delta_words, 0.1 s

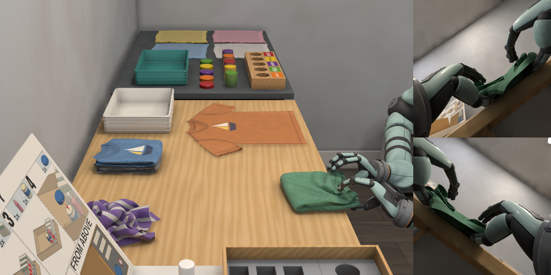R 322 634 1226, -90 31 -30, -31 -95 -6, 35, tips 13 17 104, 17 64 105, 3 64 105. L 322 634 1125, -90 31 30, 31 95 -6, 35, tips 13 -18 104, 18 -65 105, 4 -65 105. Base. Camera 662, 0 40 92, 100 0 0

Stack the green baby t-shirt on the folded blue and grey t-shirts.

R down 4 tipaway 0 close 1t500500501i500498500m500498500 L right 1 down 4 tipright 1 close 1t500502500i500503500m500502500
